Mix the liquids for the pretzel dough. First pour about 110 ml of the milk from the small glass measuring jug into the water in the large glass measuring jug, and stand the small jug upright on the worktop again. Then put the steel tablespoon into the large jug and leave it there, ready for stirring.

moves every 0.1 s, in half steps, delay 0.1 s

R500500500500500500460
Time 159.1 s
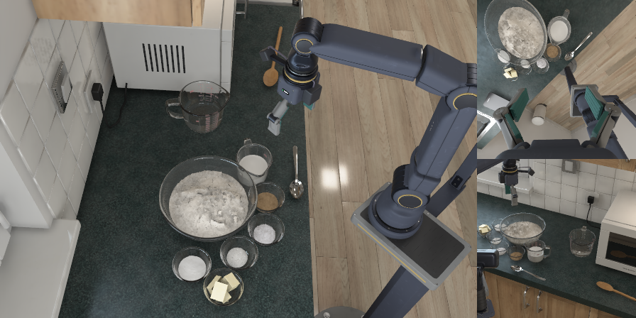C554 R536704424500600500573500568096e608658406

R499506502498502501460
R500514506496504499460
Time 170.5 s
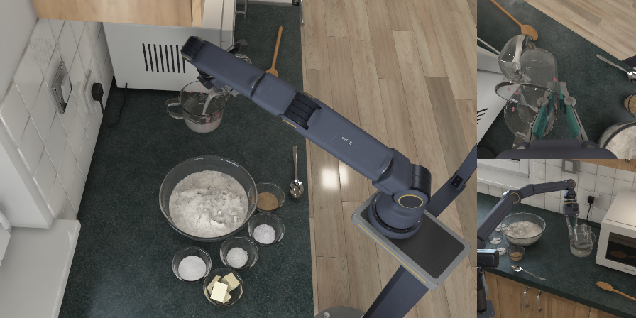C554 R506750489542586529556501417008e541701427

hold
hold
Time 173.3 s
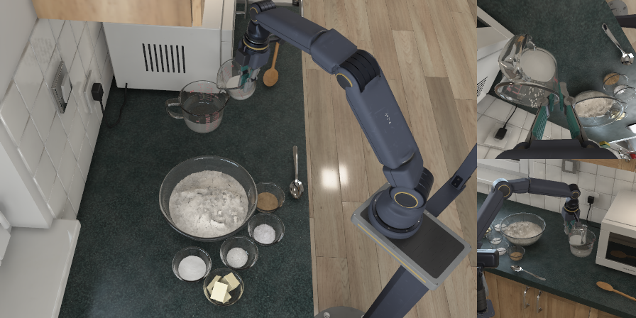C554 R514743486487599493566503425008e566675432

R531496464491466505500
R531498464488466503500
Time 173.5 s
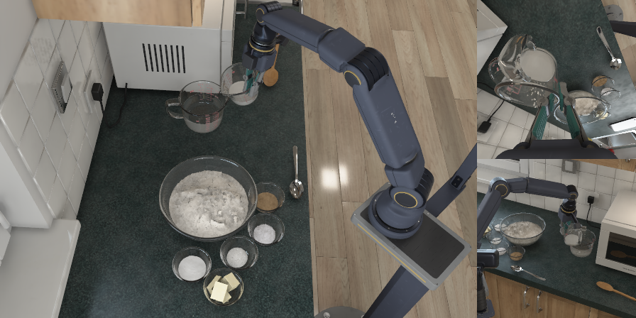C554 R518743481486598486577502437008e570673431

R530500466488466503500
R528504467489466505500
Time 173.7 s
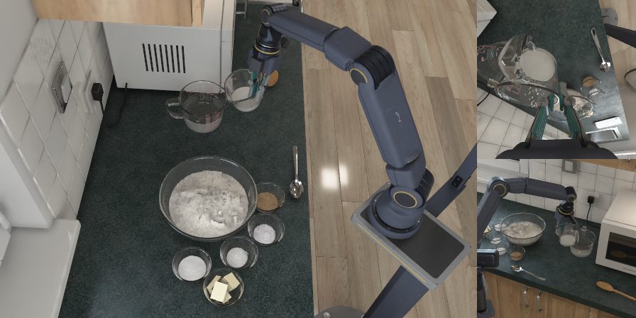C554 R521743477487597480585500447008e572671430

R528508467491466505500
R526510467491466505500
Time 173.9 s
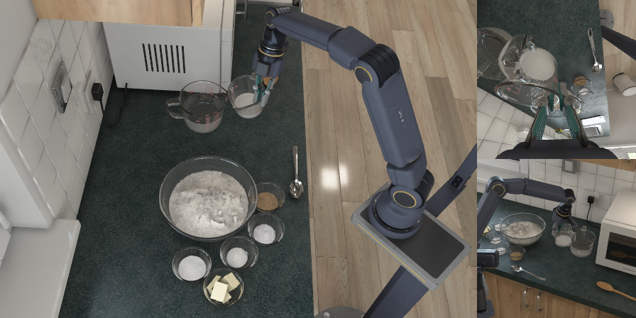C554 R524744473488596474591500459008e574670430

R524514470489466505500
R524520470489466505500
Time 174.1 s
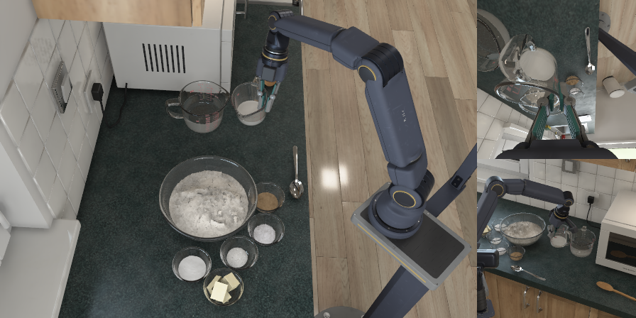C554 R527745470490595470595500468008e576670430

R524526470489466505500
R522530468489466505500
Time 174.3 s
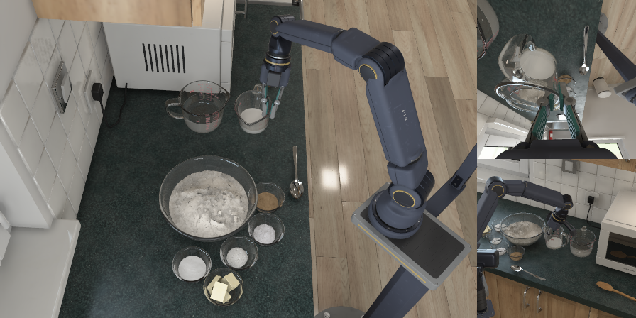C554 R529747467492593465598501481008e576670431

R521534471491466505500
R519540472491466505500
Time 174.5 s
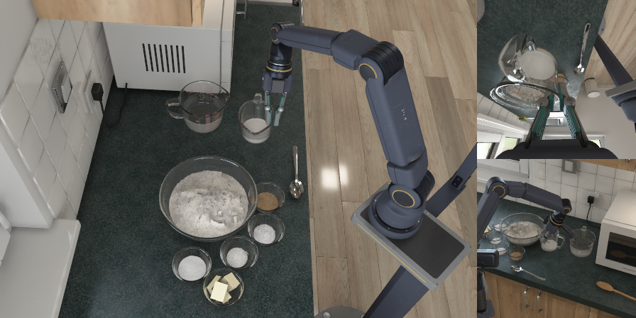C554 R532751463495591460600502494008e576670432

R517544472489466505500
R512548471489466505500
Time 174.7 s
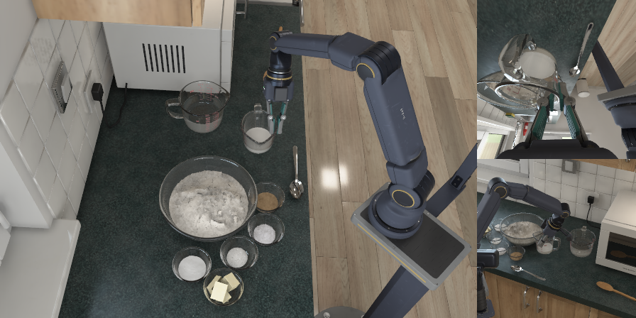C554 R534757459501589455599505511008e575671433

R504556470491474505500
R493560471494482502500
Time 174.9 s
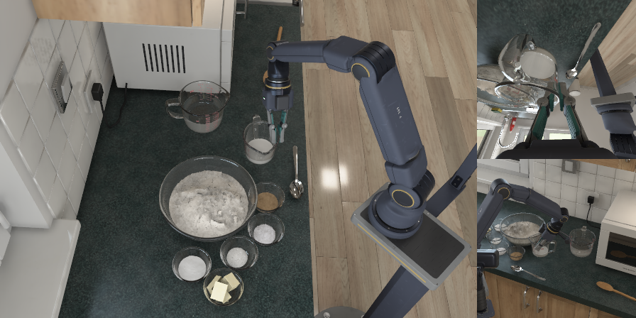C554 R535763456505587452597507523008e574672435

R489552478
R490540488499498502500
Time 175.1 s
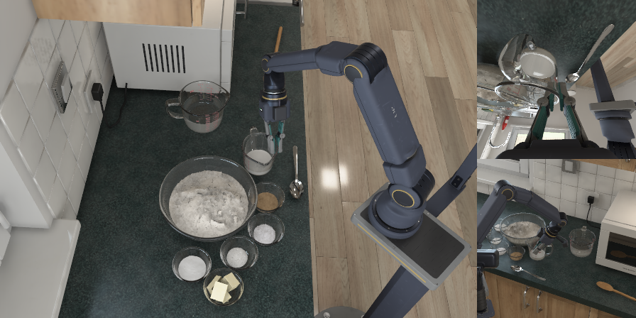C554 R534770453508587451596507528008e570675436

R493528496
R495520497499500502526
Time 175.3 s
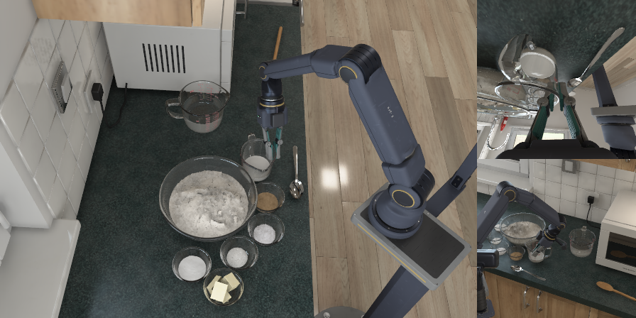C554 R534774452508586450596508528008e568677437

R499510498
hold
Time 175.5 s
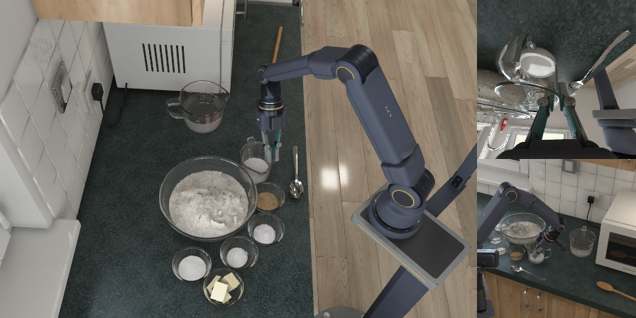C554 R533776452507586450596508528008e567678438

hold
R500500500500500500500
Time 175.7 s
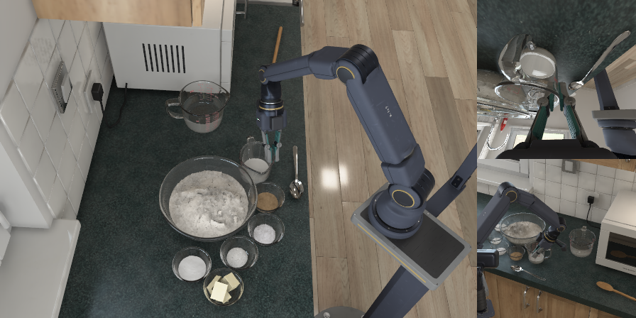C554 R533776452507586450596509528009e567678438

hold
hold
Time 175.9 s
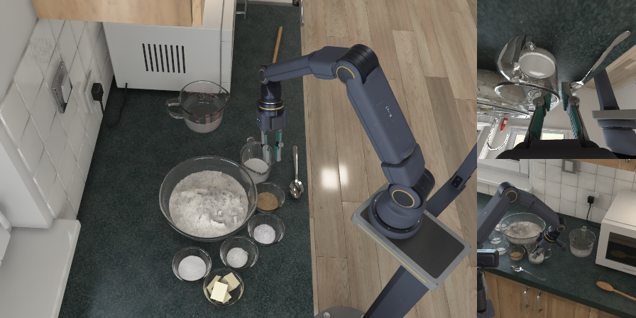C554 R533776452507586450596509528023e567678438

hold
hold
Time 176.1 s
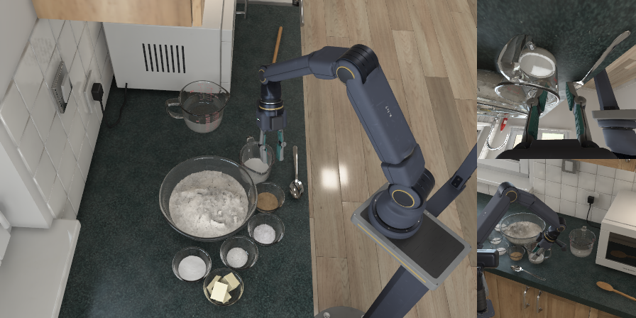C554 R533776452507586450596508528034e567678438

hold
hold
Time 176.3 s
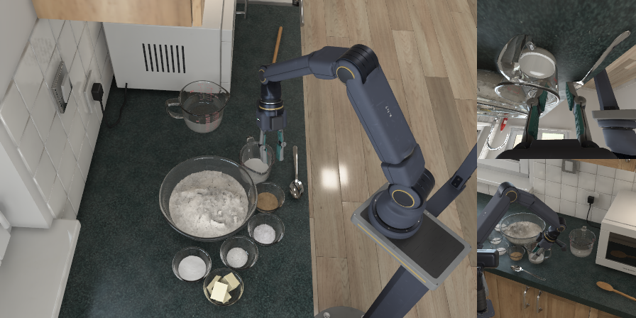C554 R533776452507586450596508528034e567678438

hold
R500488500
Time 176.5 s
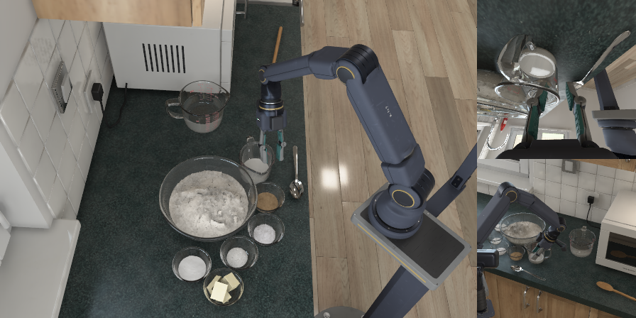C554 R533776452507586450596508528034e567678438

R500474500
R500452500
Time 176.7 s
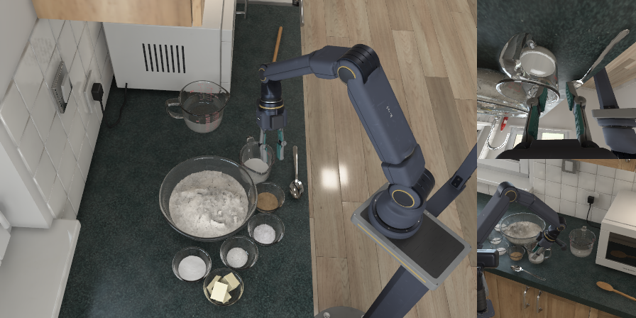C554 R533775452507586450596508528034e568677438

R503434503502502499500
R517430514514510498500
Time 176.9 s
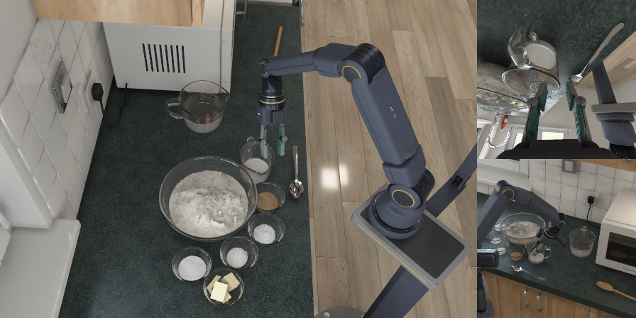C554 R533768452507586450596508528034e570675436

R535442525527518498500
R548476536537524499500
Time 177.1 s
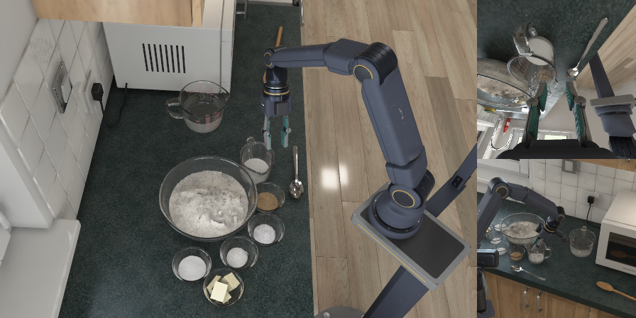C554 R536760454505590457597506524034e574671433

R556516542541528498500
R553552538541528496500
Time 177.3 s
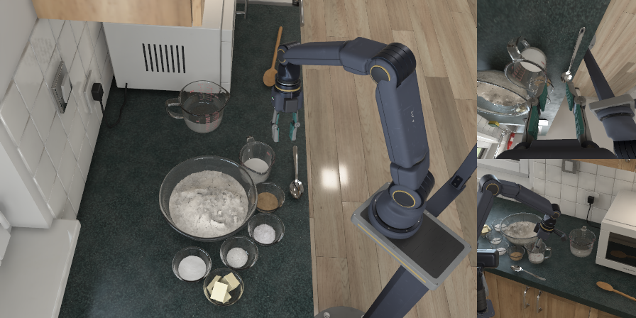C554 R542759458501595470599503515034e580667427

R545572533537524497500
R535574527529518500500
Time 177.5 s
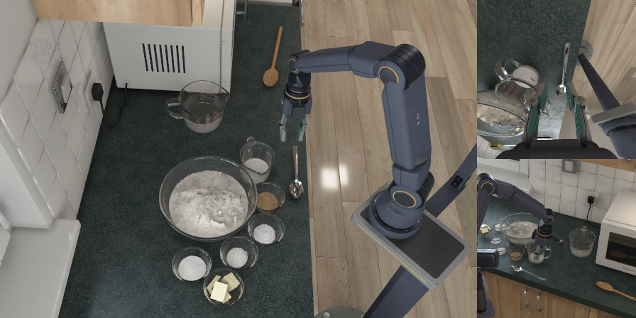C554 R546764461500598481600501507034e584665425

R527564521523514499500
R519546515514510498500
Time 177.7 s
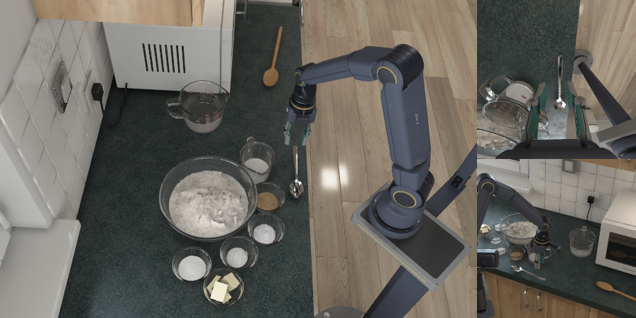C554 R551774465499600494600500498034e583665425

R513528509508506500500
R506512505
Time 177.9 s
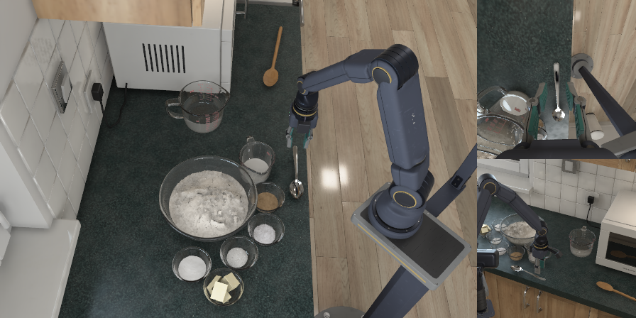C554 R552778466500600498600500495034e581666426

R502504499502500499500
hold
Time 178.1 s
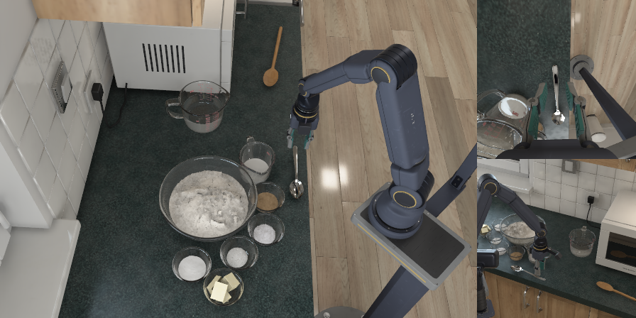C554 R553779467500600500600500494034e581666426

hold
R498508501
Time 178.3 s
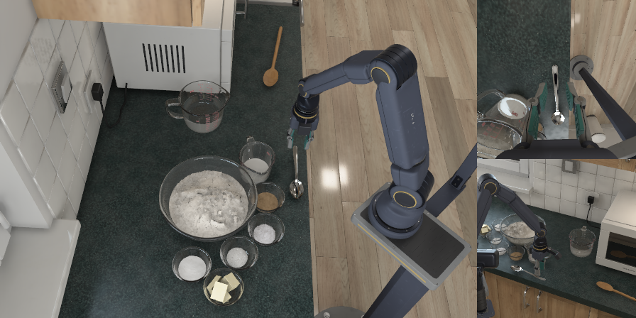C554 R553779466500600500600500494034e581666426

R498520501500500500492
R500532500
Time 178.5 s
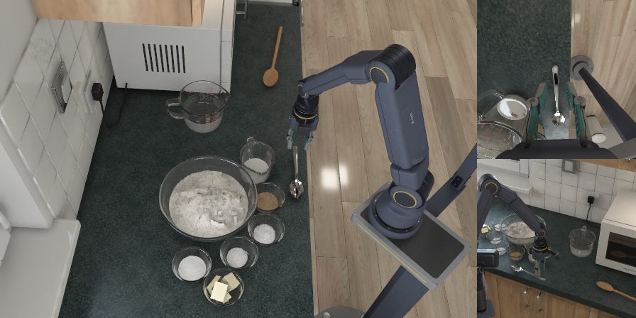C554 R553781467500600500600500494034e580666426

R499540498
R498536499
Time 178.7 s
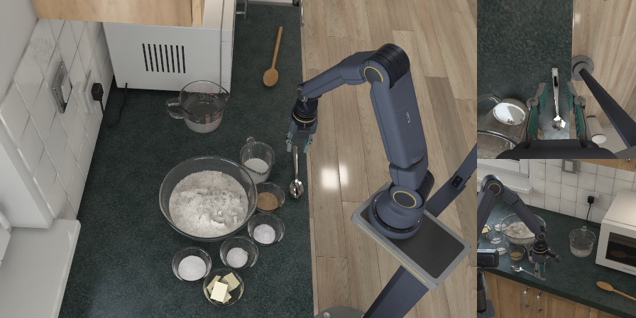C554 R553784467500600500600500494034e578668428

R500526500
R500516500
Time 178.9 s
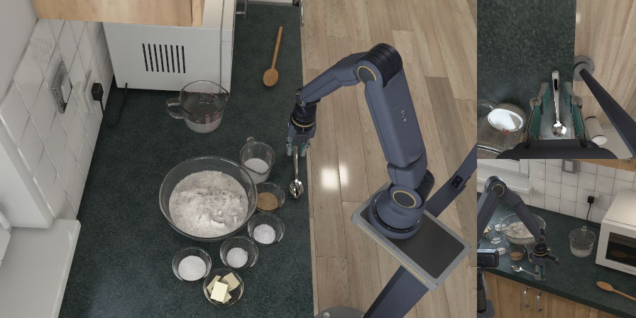C554 R553788466500600500600500494026e575670430

R500512500
hold
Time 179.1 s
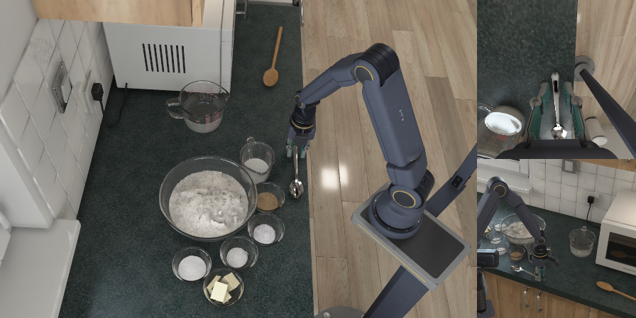C554 R553790466500600500600500494026e574671431

R500502500
R500502500500500500490
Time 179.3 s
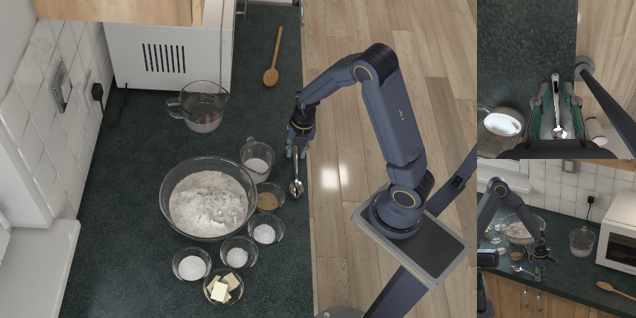C554 R553790466500600500600500494026e574671432

R500504500500500500490
R500504500500500500490
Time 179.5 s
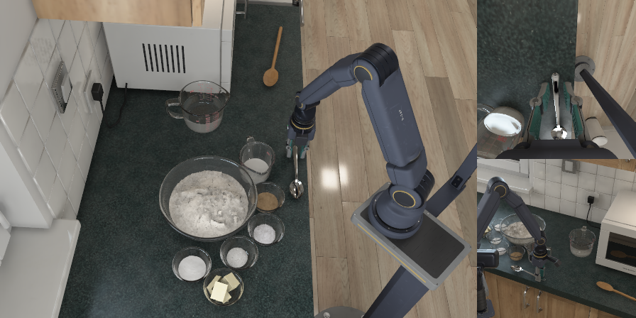C554 R553790466500600500600500494026e574671432

hold
R500504500500500500477
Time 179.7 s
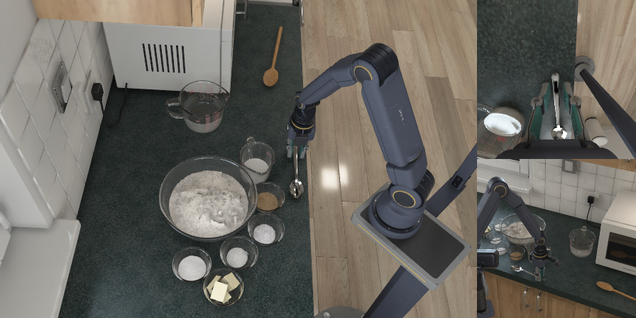C554 R553790466500600500600500494023e574671432

hold
hold
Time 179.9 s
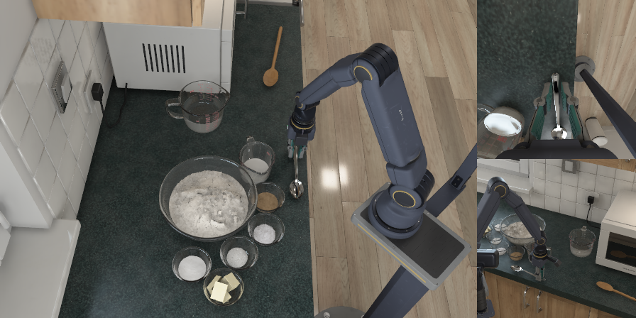C554 R553790466500600500600500494016e574671432

hold
hold
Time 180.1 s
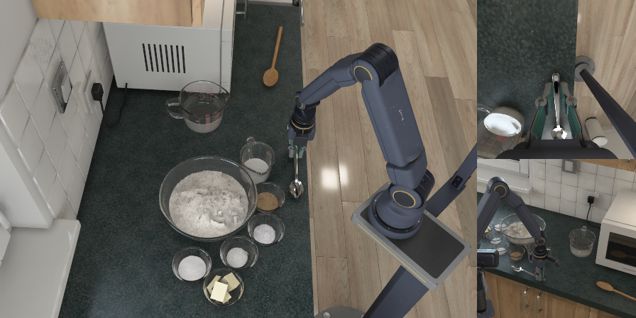C554 R553790466500600500600500494012e574671432

hold
hold
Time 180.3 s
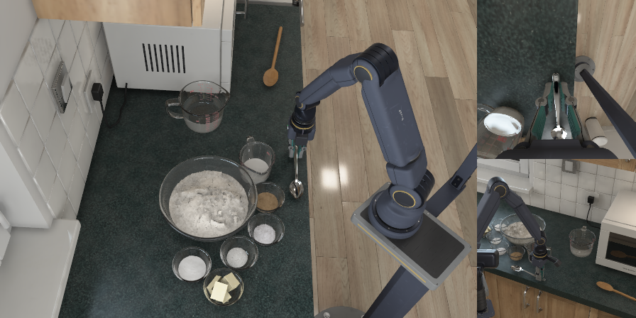C554 R553790466500600500600500494012e574671432

hold
hold
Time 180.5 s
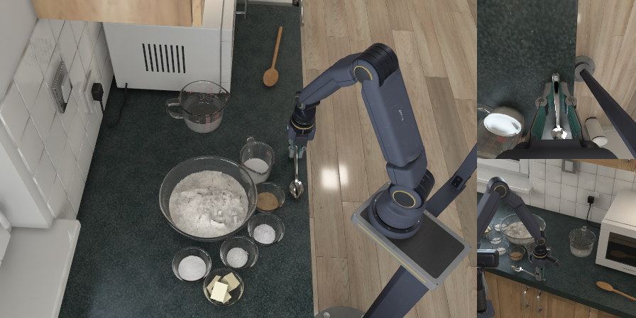C554 R553790466500600500600500494011e574671432

hold
hold
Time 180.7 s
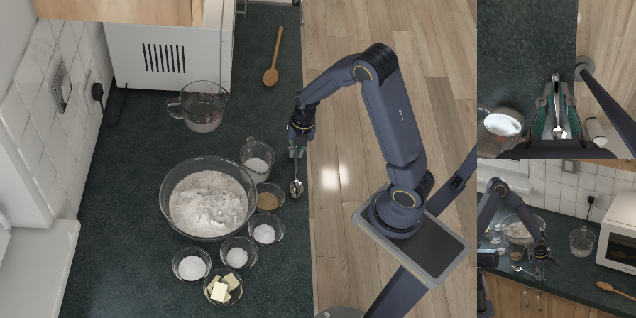C554 R553790466500600500600500494011e574671432

hold
R500490500
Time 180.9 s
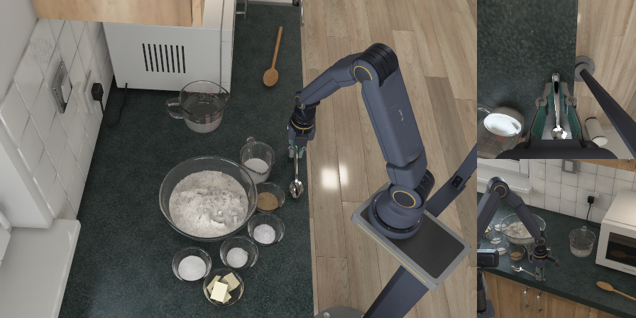C554 R553790466500600500600500494011e574671432

R500472500
R496450501500498500500
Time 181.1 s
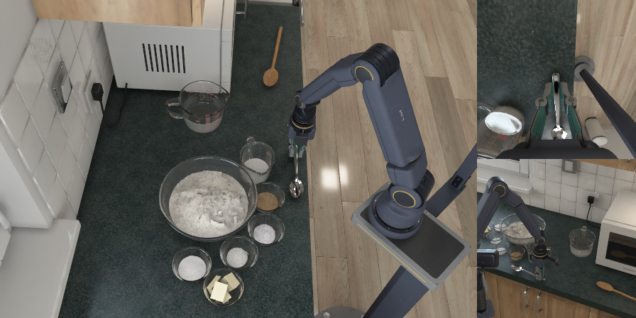C554 R553789466500600500600500494011e574671431

R489432505502498499500
R477424515504496499500
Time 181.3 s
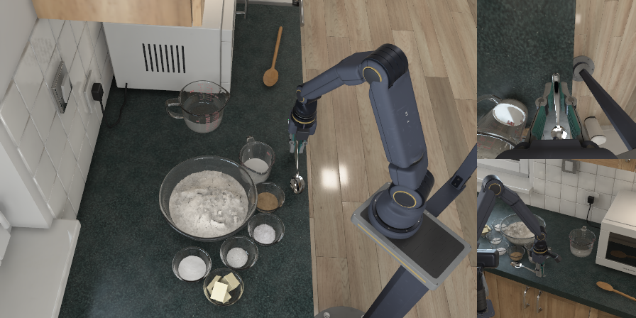C554 R553784466500600500600500495011e577668428

R465426523506492500500
R448430534511488501500
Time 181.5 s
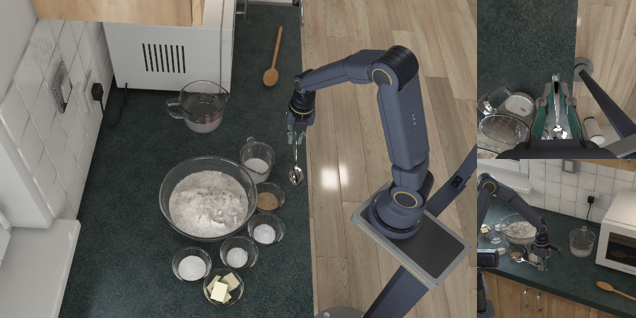C554 R549774469500600503600500497011e581666424

R433436543513484502500
R424440546515482502500
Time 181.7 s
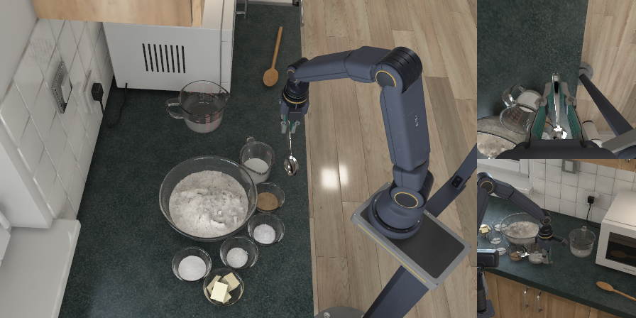C554 R543766473499600507600501502011e582665423

R420444547517482501500
R418446547518480503500e465516502
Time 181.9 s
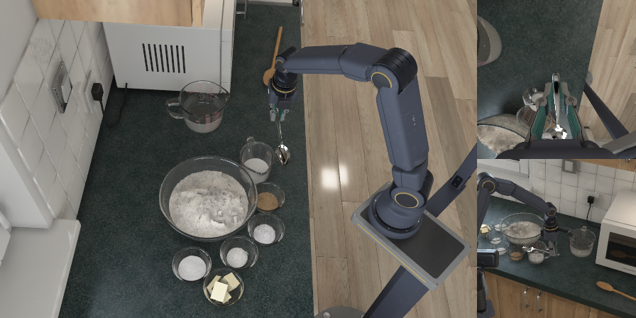C554 R535760478498599513600501509011e580666423

R416450548518480505500
R415452550521480506500
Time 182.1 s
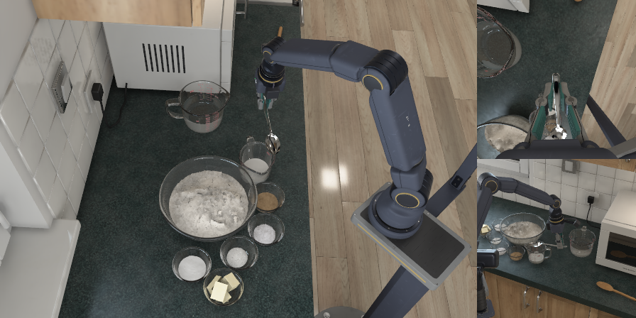C554 R528755482497598517599501515011e576667423

R415454550523480508500
R413458551524480510500
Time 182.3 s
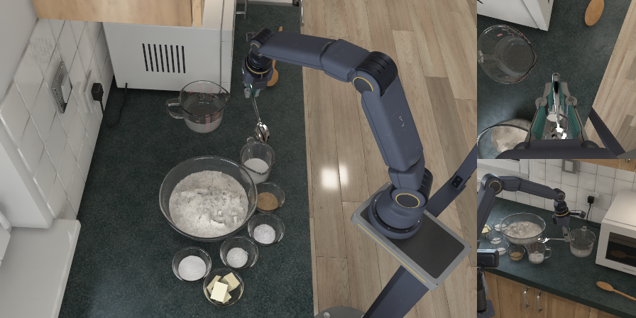C554 R516749489492596526597501524011e572670424

R410460550526478511500
R408464550529478512500
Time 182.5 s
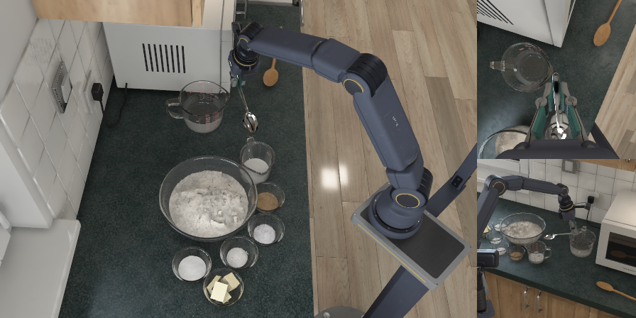C554 R509745493488594532595502530011e568672425

R407466551529478514500
R407470551530476516500
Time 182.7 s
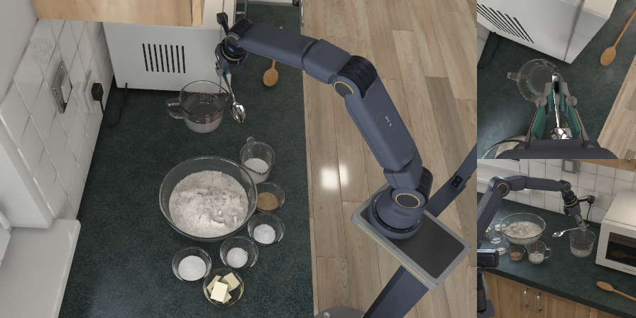C554 R496740499480589542592502540011e564675427

R409474552532476516500
R418480547530478516500
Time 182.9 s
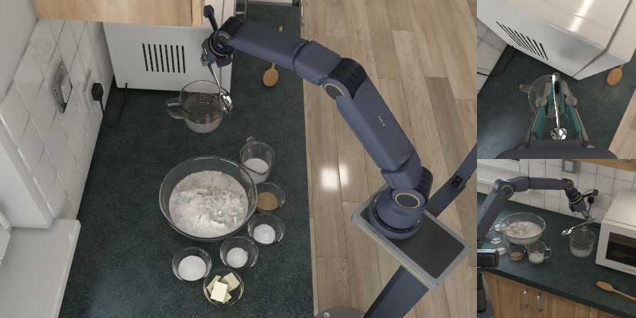C554 R488738504473584547589502546011e560679429

R432484537525480513500
R452488527517486509500
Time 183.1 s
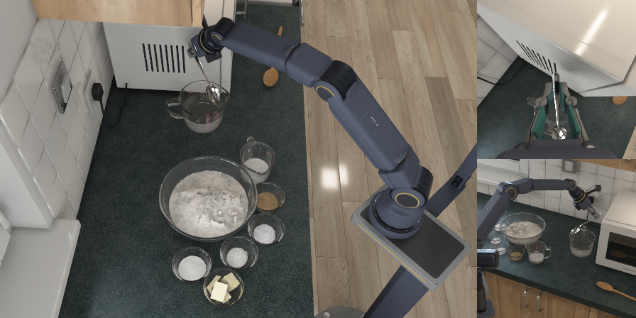C554 R477735510463575555583501555011e557683431

R472494517511492507500
R488498508506496505500
